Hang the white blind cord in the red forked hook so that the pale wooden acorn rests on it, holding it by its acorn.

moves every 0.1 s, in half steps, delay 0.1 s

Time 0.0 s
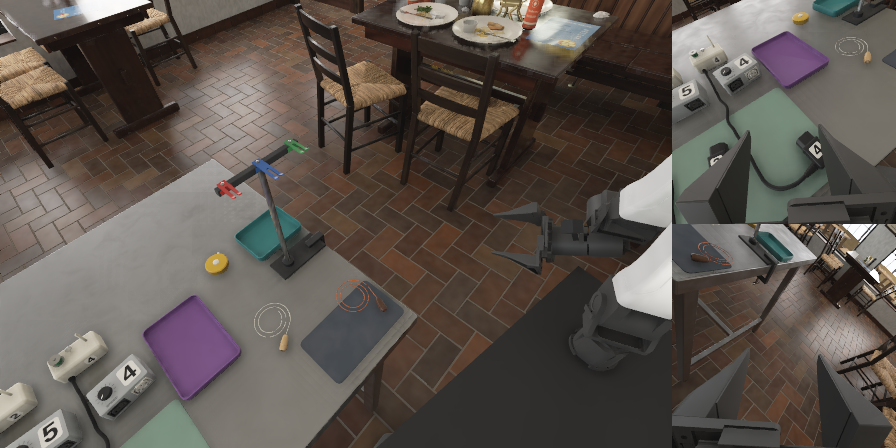C550 R575645359420546539517456588075 L434643258479558579597502524075

hold
R493498497504494495500
R486498492509484488500
R472496485516470476500
R458496474523454469495
R444498462531440462500
R434500449537426456500
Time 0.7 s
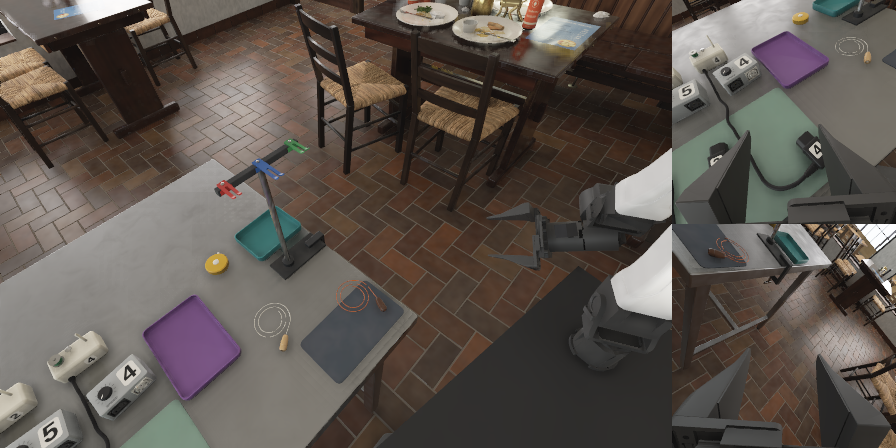C550 R572645357420551533505451587073 L434643258479558579597502524075

R426500440540416454500
R424498434544410457496
R421498433546408460500
R423500437545406463500
R424504441545404465500
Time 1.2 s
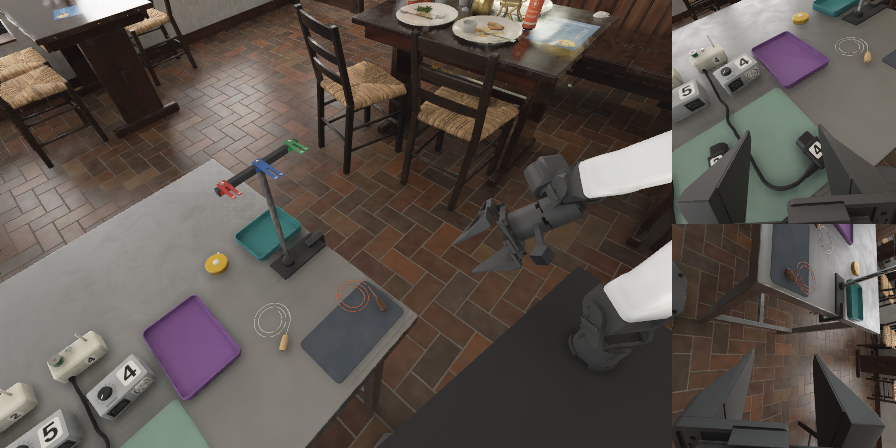C550 R555645344429570503440438550066 L434643258479558579597502524075

R428508444541402468495
R428510444539400469500
R428510444539398471500
R427506446538398474500
R424504448537398477496
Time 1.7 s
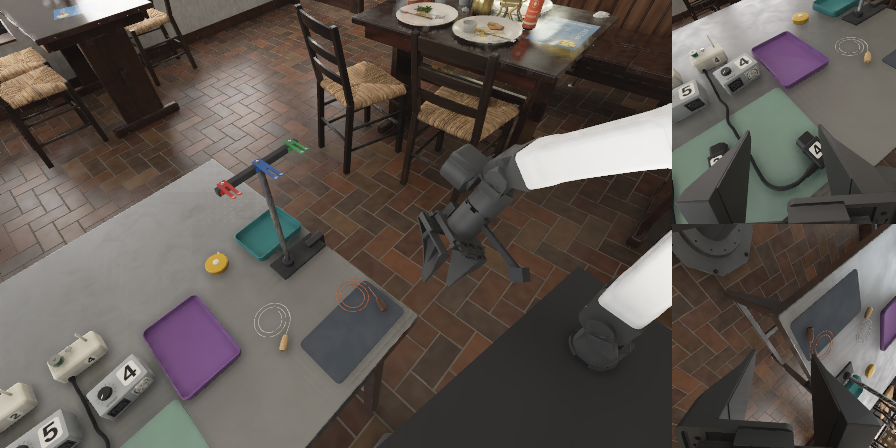C550 R538646333452587485416450478061 L434643258479558579597502524075

R426504452539396479500
R427504454537396480500
R426506456535394481500
R423506456533396482496
R422508457533396482500
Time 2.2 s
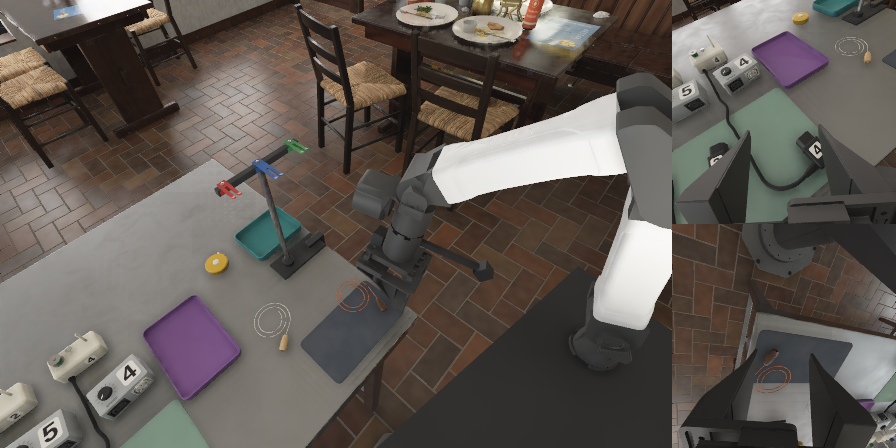C550 R522647323478596484454476415057 L434643258479558579597502524075

R422510457533396482500
R421510459533394482500
R419512463532394483496
R417512464531394481500
R415512465531394481500
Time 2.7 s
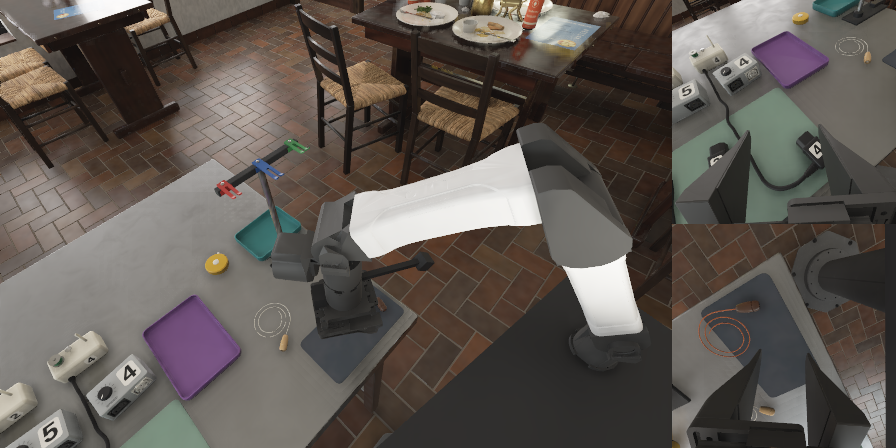C550 R505648315496600500526501404049 L434643258479558579597502524075

R414512464532394480500
R413514462532394480496
R414516464532396480500
R412520465534396479500
R413520466534400479500
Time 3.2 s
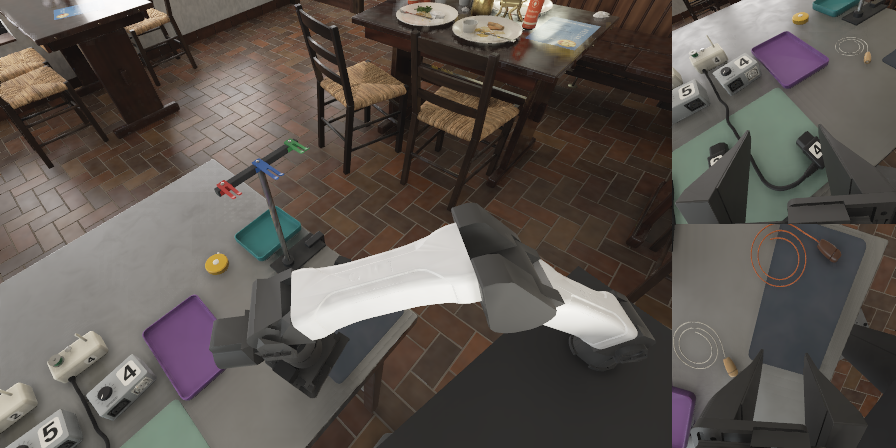C550 R486649308500597523586511451045 L434643258479558579597502524075

R413520466534406479497
R424522472529418482500
R434528480525432487500
R456538494520454490500
R477546509512474493500
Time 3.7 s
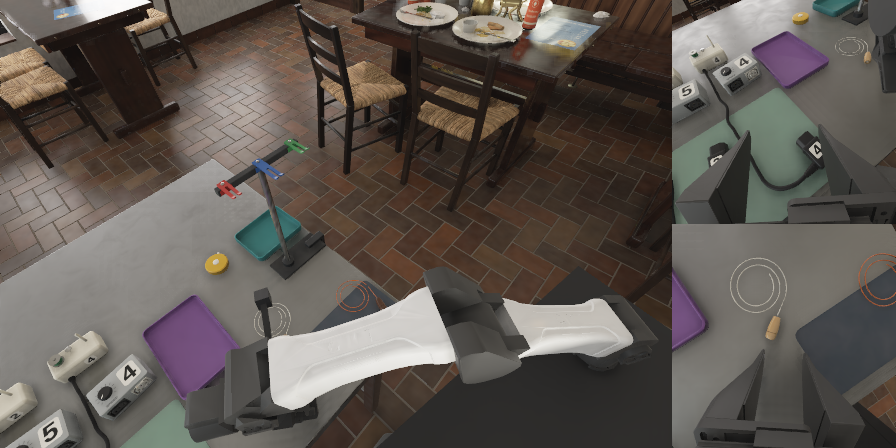C550 R469652302491591541599503516042 L434643258479558579597502524075

R496544512
R505536509505496492500
hold
hold
R501508509502500499497
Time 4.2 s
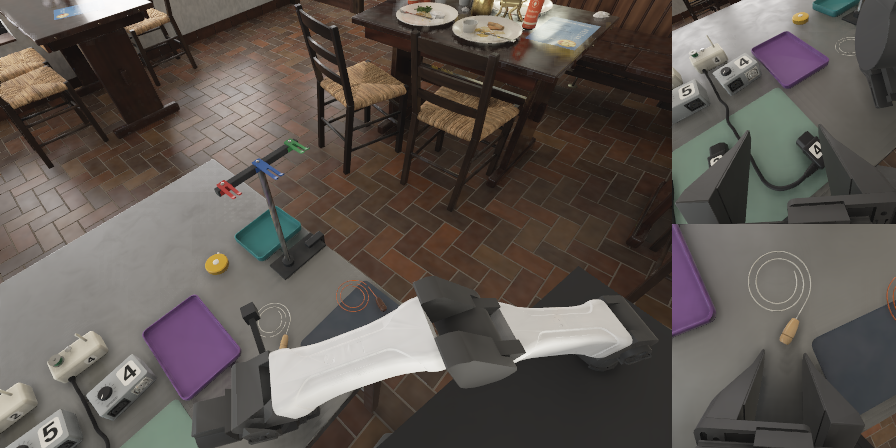C550 R467658303489589544596499526042 L434643258479558579597502524075

R498498520501502502500
R497492533501504502494
R497492542499504503500
R496500543497504502495
R498514534497504499500
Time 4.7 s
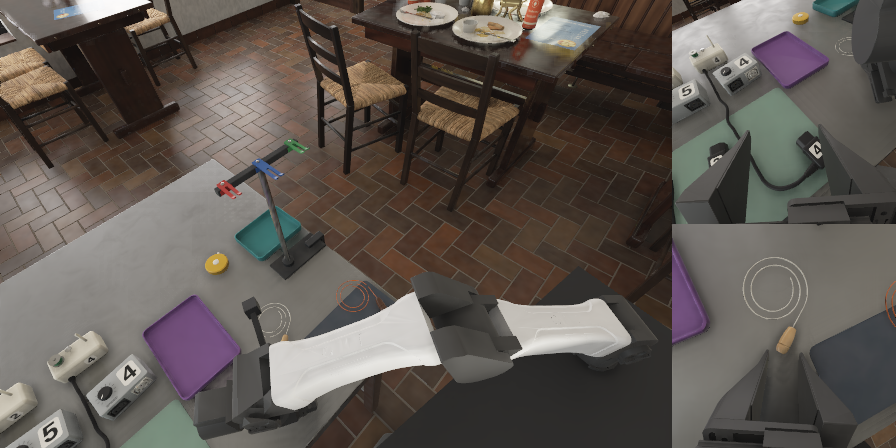C550 R466659307489589544597499525033 L434643258479558579597502524075

R500528531499504498481
R500530531499504498500
hold
hold
R509528504498500492496
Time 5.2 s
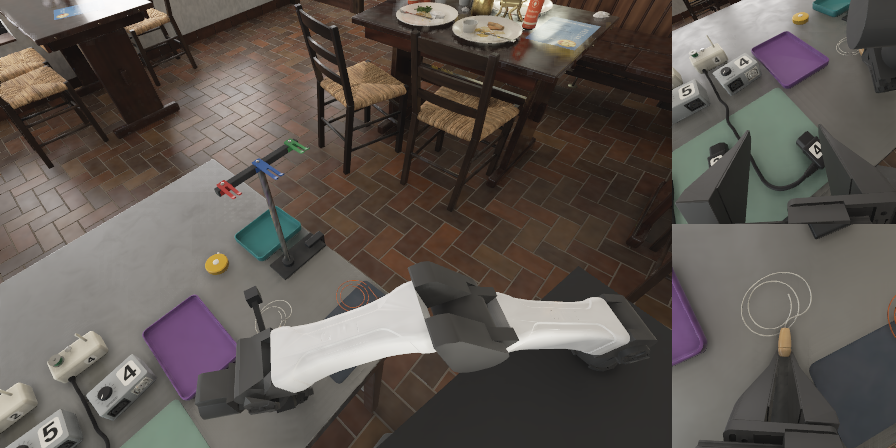C550 R465660311488589544597501523013 L434643258479558579597502524075

R511528503
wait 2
R506492501498498497500
R502456503497502499500
R503424505493512511500
R499396506486528527500
R492380510480546548500
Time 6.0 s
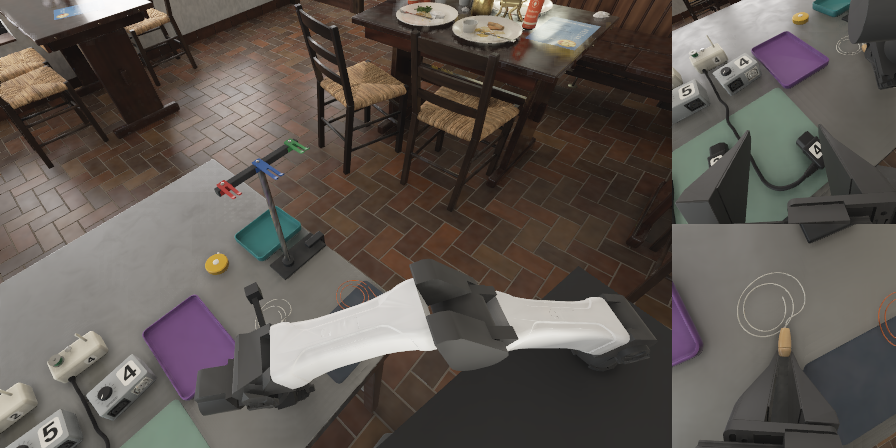C550 R466657312490589544598500521013 L434643258479558579597502524075

R492374517472562562500
R498370523466572570500
R504370526462578572500
R510376524459578570500
R506382522458574568500
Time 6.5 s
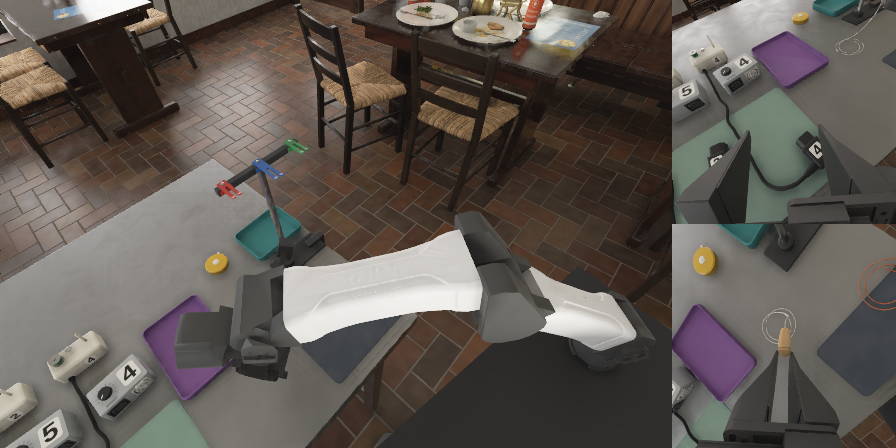C550 R466636315473589536592535482013 L434643258479558579597502524075

R507382524453572569500
R510374527449572569500
R511368529445568571500
R511364526445566571500
R512364523441562572500
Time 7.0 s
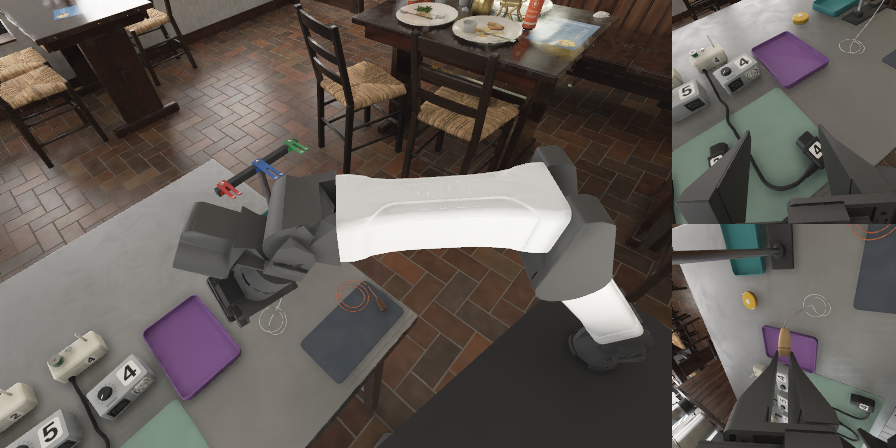C550 R467609320446579529535553423013 L434643258479558579597502524075

R512366523440558570500
R514372522440552567500
R510384524446546561500
R491410531456534551500
R471438541466522537500
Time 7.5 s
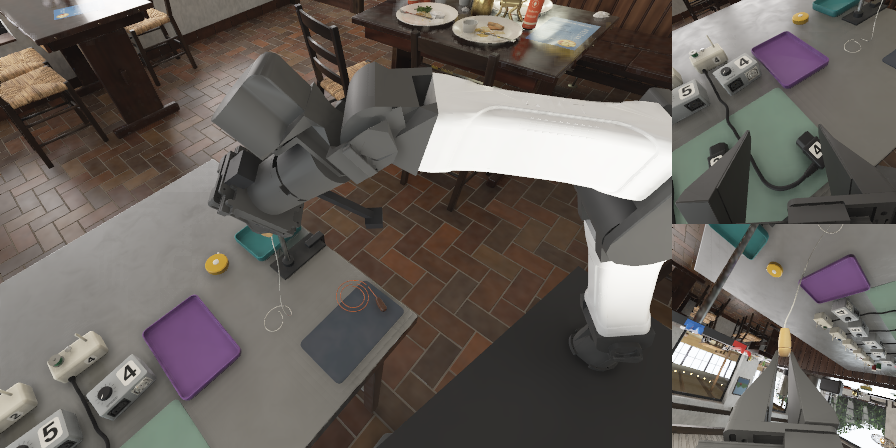C550 R469584325424558528479518404013 L434643258479558579597502524075

R467466542480512522500
R471478537490506511500
hold
hold
R494512506
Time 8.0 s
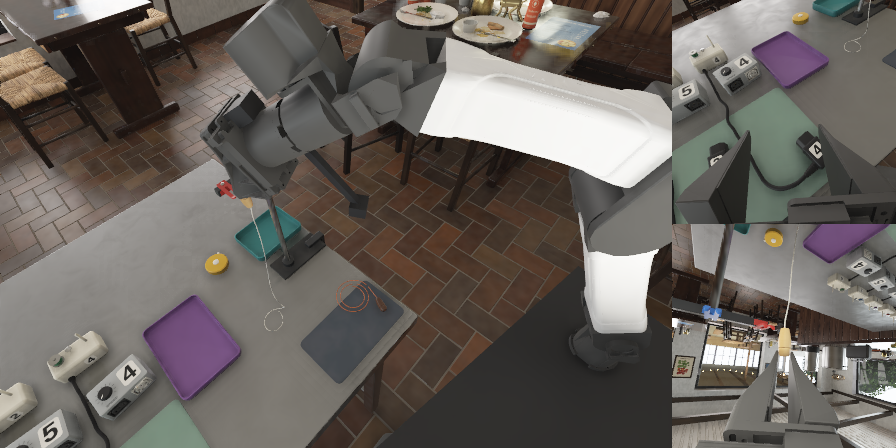C550 R464575332418549528468500405013 L434643258479558579597502524075

hold
hold
hold
hold
hold
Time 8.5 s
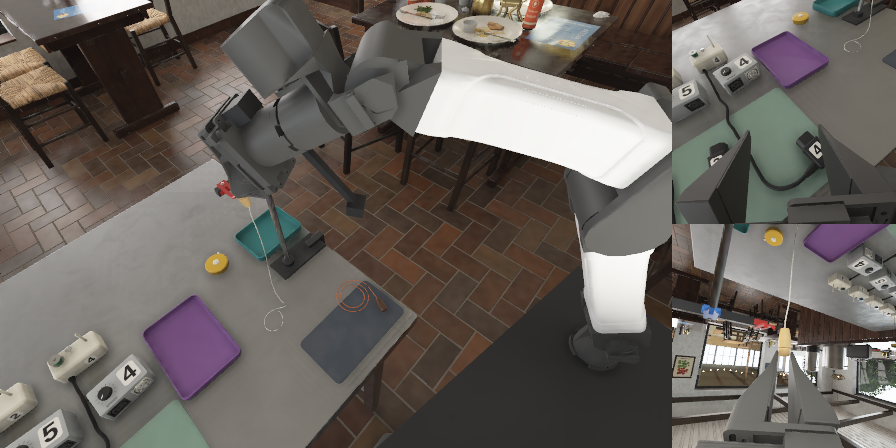C550 R464576332418549528468500405013 L434643258479558579597502524075

hold
hold
hold
hold
hold
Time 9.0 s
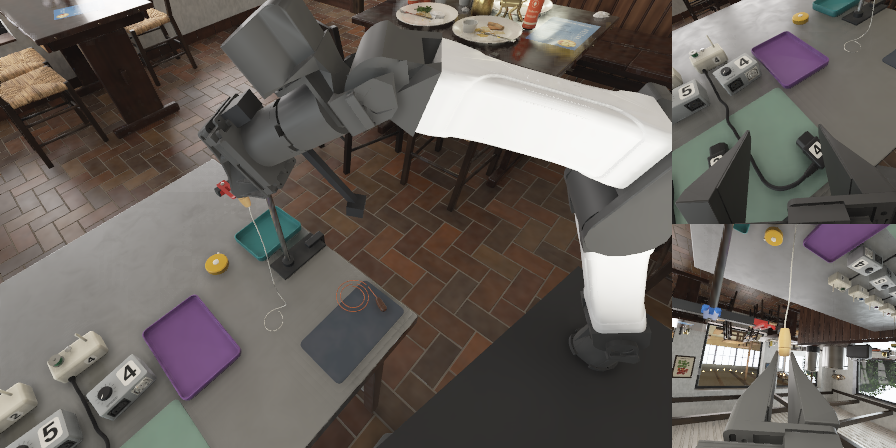C550 R464576332418549528468500405013 L434643258479558579597502524075

hold
hold
R494502509496500500500
R489498516495500503500
R484494524493500504500
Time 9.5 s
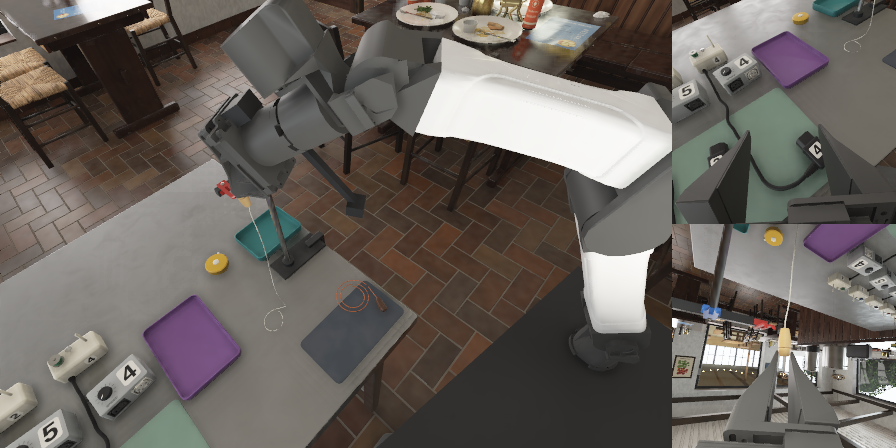C550 R464576333418549528468499405013 L434643258479558579597502524075

R480496529491500505500
R475496532493500507500
R471500532494500509500
R471504532494500509500
R470508531494500509500
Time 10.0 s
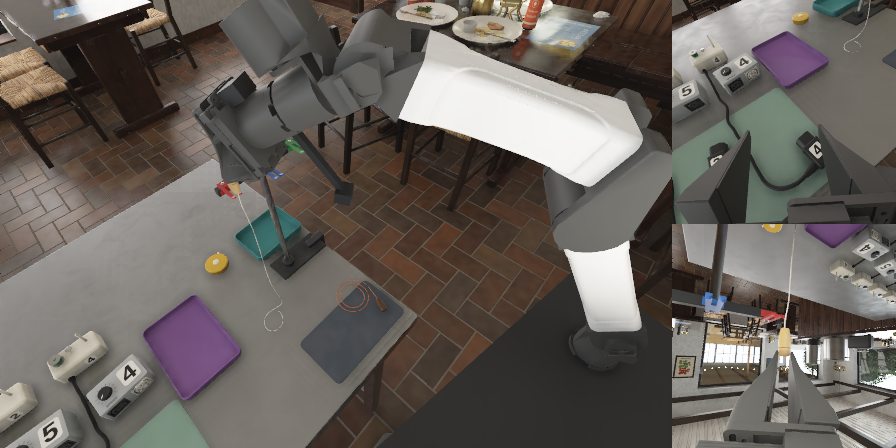C550 R460574338415546525468494405013 L434643258479558579597502524075

R475510527
R479512523496500505500
R483522518497502502500
R487526513496502500500
R492522510497500499500
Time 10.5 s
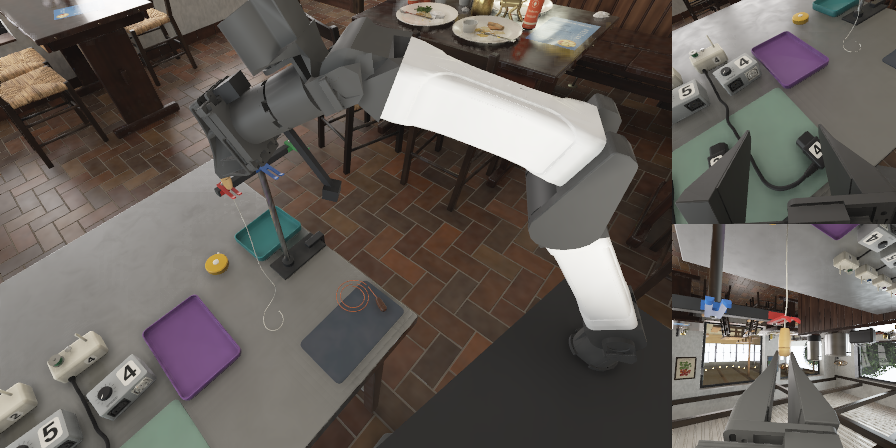C550 R456575342413544524469490406013 L434643258479558579597502524075

R501514509498500501500
hold
hold
R506496501
hold
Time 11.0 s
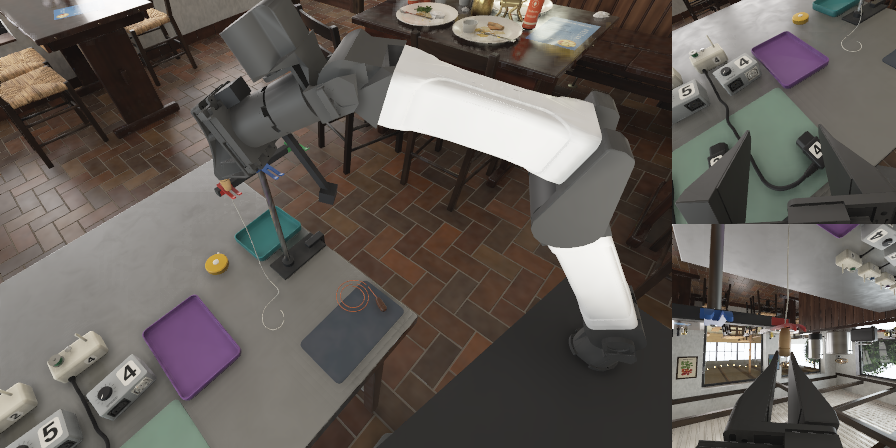C550 R455577344413543524469489406013 L434643258479558579597502524075

hold
hold
hold
hold
hold
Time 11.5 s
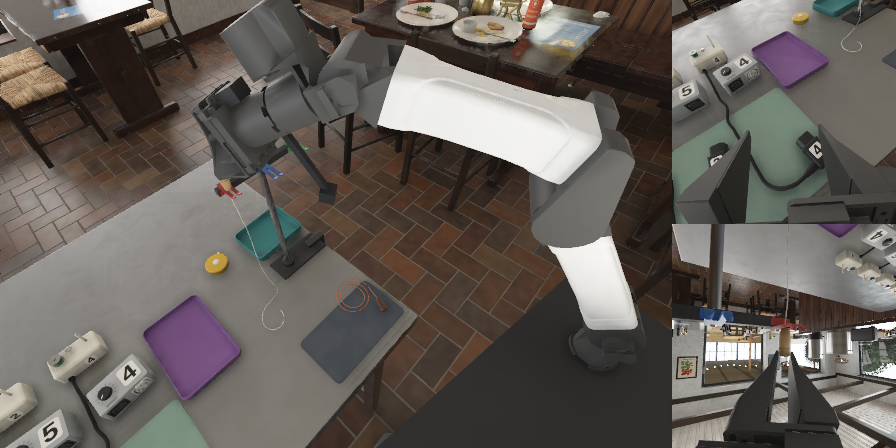C550 R455577344413543524469489406013 L434643258479558579597502524075

hold
hold
hold
hold
hold
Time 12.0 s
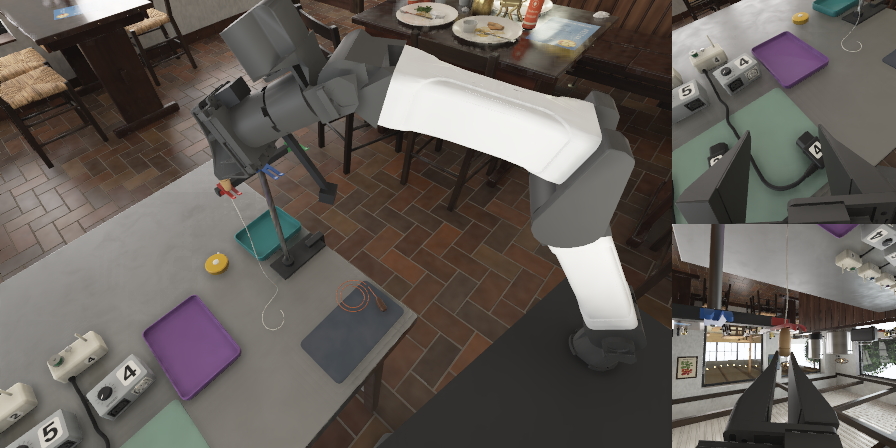C550 R455577344413543524469489406013 L434643258479558579597502524075

hold
hold
R506496501500500500515
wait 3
R507494500
R512490500498500501500
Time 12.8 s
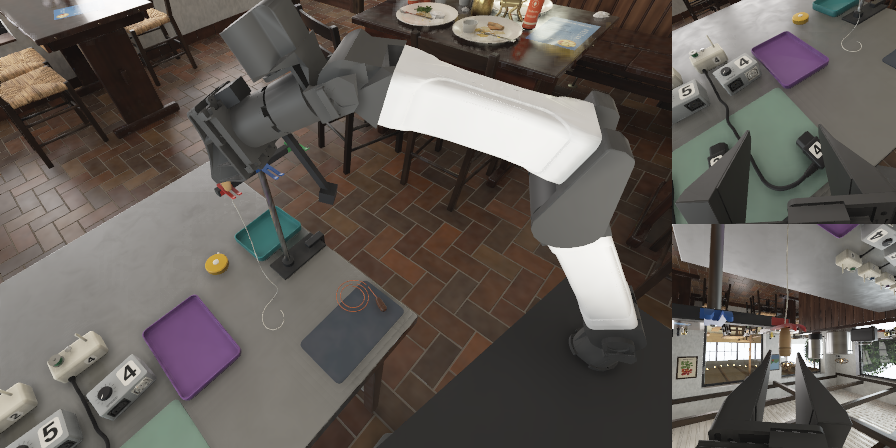C550 R455577344413543524469489406028 L434643258479558579597502524075

R518488498499500503504
R526484493
R534478491
R543470490
R553466486500500504505
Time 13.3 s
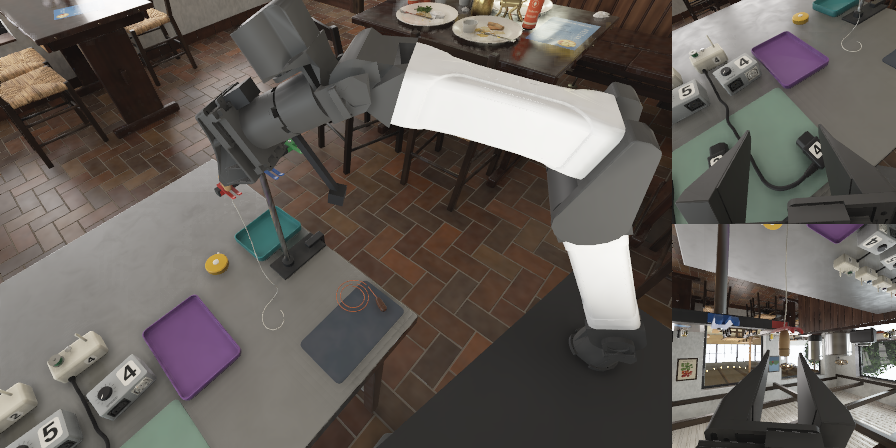C550 R459577343413544524468489406032 L434643258479558579597502524075

R564468482
R573474481
R571480482
R568484484501498502504
R557486486
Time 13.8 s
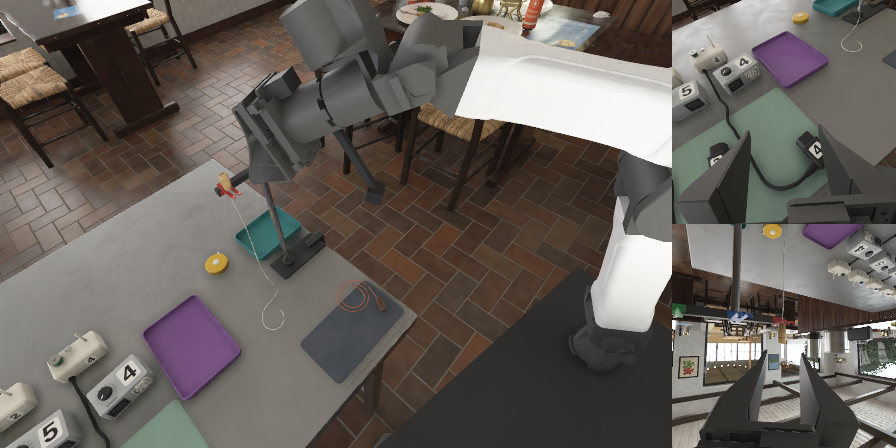C550 R470573339413543524469489406037 L434643258479558579597502524075

R546486491
R530488496
R518490498
hold
hold
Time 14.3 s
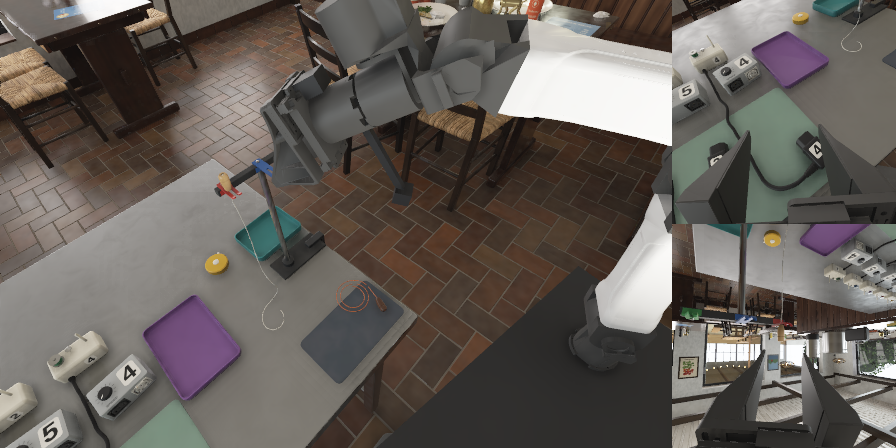C550 R479573337413544523469489406041 L434643258479558579597502524075

hold
hold
hold
hold
hold
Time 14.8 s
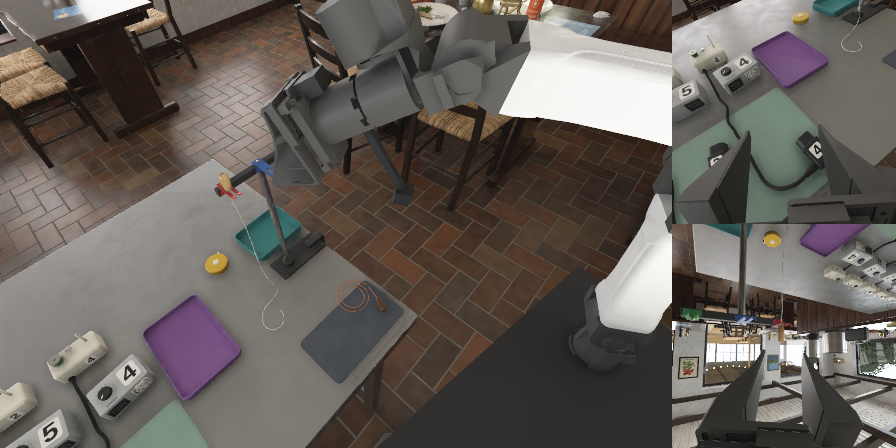C550 R479573337413544523469489406041 L434643258479558579597502524075

hold
hold
hold
hold
hold
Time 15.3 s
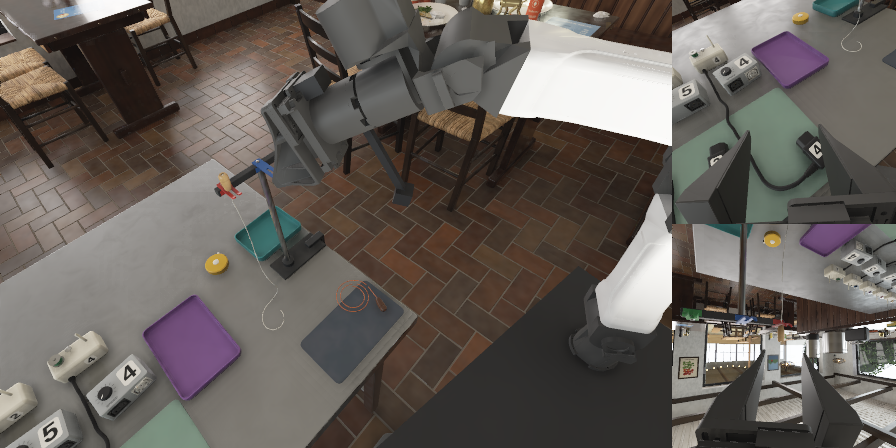C550 R479573337413544523469489406041 L434643258479558579597502524075

done
